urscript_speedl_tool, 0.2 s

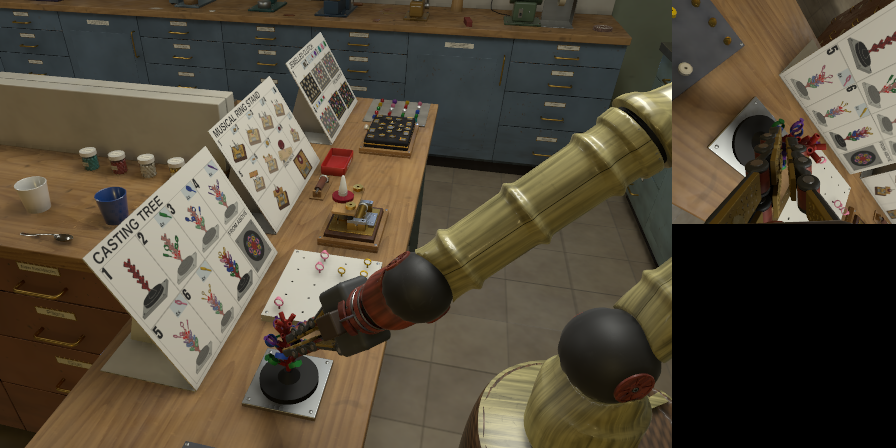R -57 600 583, -55 73 40, -39 -65 65, 4. Base. Camera 1594, 0 55 84, 100 0 0

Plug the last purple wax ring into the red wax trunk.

speedl(in_tool([-0.005, 0.002, 0.008, 0.00, 0.00, 0.00]), a=5)
rq_move(255)
set_base([0.000, 0.000, 0.00])
